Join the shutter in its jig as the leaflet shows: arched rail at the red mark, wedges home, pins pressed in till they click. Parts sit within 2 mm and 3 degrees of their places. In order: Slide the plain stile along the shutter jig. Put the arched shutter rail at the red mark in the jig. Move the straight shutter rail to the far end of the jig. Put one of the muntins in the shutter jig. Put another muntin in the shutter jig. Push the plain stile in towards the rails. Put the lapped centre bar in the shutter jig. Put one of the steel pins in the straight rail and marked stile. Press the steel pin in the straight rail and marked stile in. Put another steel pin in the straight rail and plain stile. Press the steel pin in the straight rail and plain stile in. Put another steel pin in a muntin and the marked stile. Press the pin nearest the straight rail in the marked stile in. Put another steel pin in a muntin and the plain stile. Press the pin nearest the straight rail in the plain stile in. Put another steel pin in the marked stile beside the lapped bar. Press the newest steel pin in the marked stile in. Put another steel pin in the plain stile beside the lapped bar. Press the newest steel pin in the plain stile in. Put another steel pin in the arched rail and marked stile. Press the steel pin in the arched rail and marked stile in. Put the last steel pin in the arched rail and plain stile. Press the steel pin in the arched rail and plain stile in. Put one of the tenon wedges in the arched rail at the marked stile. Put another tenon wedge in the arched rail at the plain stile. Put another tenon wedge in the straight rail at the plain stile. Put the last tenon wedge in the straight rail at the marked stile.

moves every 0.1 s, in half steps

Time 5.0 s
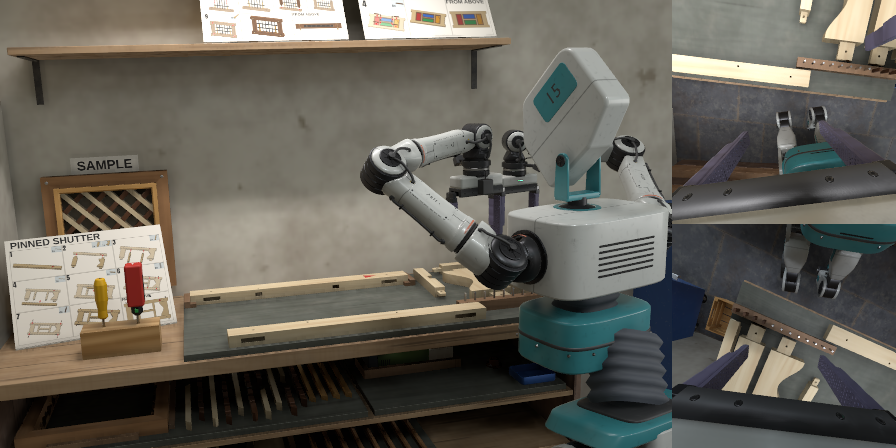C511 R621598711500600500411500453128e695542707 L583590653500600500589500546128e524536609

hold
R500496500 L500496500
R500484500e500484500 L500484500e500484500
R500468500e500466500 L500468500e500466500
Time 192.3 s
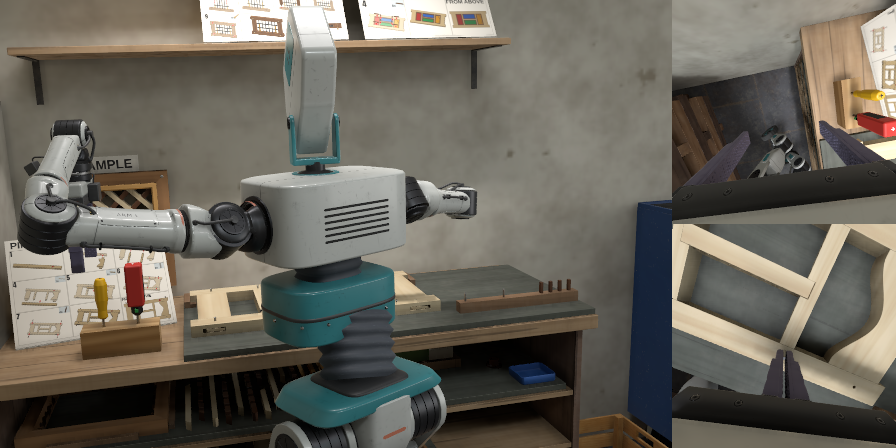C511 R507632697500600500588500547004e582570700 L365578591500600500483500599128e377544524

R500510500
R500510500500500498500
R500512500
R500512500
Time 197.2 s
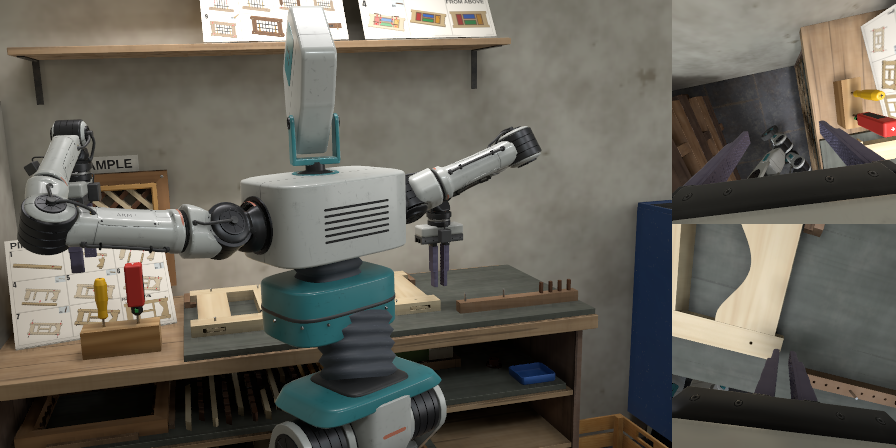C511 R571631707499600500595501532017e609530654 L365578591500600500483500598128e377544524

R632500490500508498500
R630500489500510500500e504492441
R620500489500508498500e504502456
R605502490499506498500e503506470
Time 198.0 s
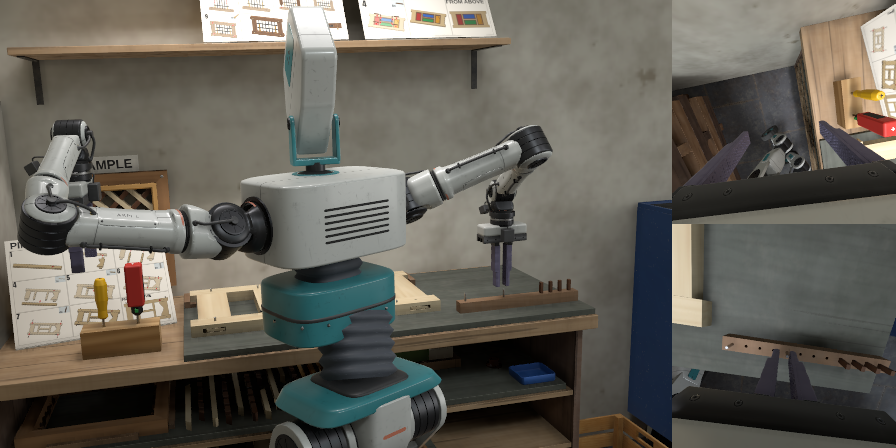C511 R611631704500600500597500523017e610529637 L365578591500600500483500599128e377544524

R513500499
hold
hold
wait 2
R500508500
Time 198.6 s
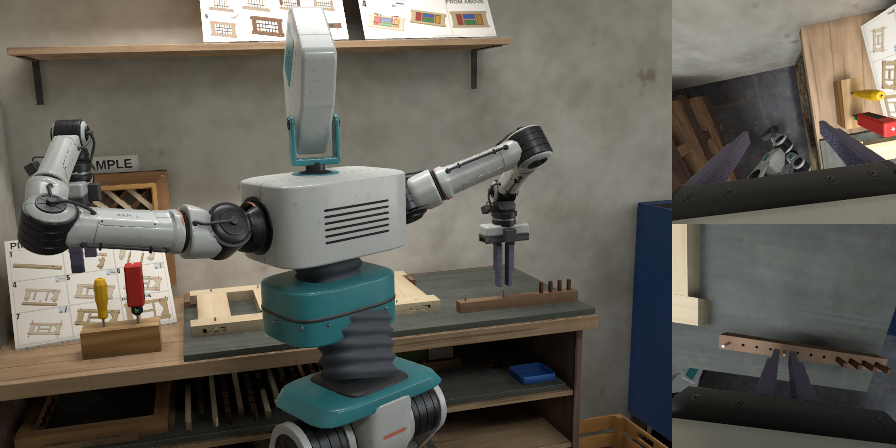C511 R612631704500600500597500523017e610529637 L365578591500600500483500599128e377544524

R500518500500502500500
R502520500
R502516500
R500508500
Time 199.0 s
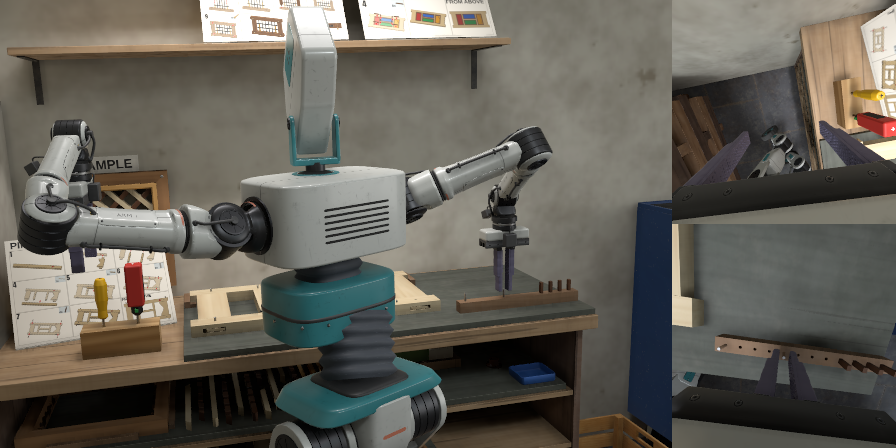C511 R612635704500600500598500522017e610530638 L365578591500600500483500599128e377544524

hold
hold
R500500500498500500482
hold
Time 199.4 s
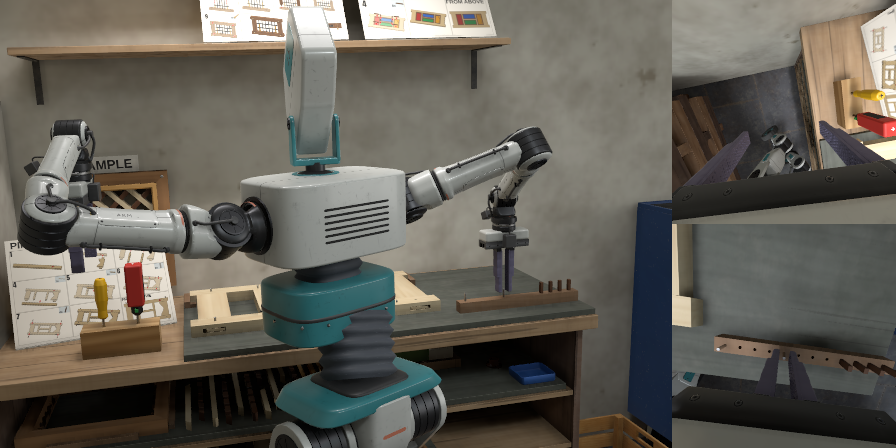C511 R612635704500600500598500522017e610530639 L365578591500600500483500599128e377544524

R500500500500500500500
hold
hold
hold
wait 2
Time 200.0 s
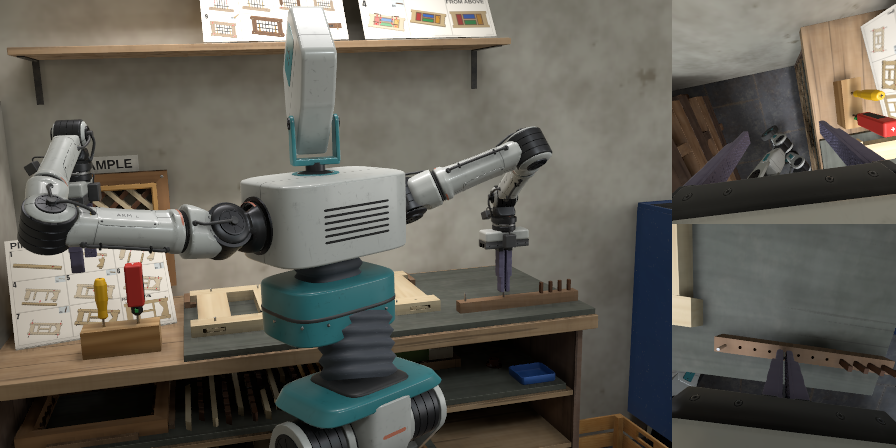C511 R612635704500600500598500522004e610530639 L365578591500600500483500599128e377544524

R500490500
R500478500
R500464500
R492456506
